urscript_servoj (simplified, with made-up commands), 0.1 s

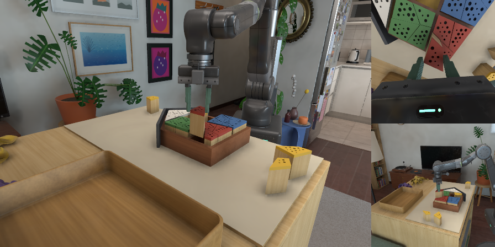R joints 7 37 65 0 78 159, 611 -130 166, 0 1 -100, -24 97 1, 43. Torso joints 433. Base. Camera 1226 74 354, -87 -34 -35, -37 93 2
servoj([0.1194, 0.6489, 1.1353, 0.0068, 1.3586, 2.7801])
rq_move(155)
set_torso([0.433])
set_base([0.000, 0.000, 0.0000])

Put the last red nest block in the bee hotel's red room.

servoj([0.1155, 0.6575, 1.1637, 0.0065, 1.3211, 2.7834])
rq_move(178)
set_base([0.000, 0.000, 0.0001])
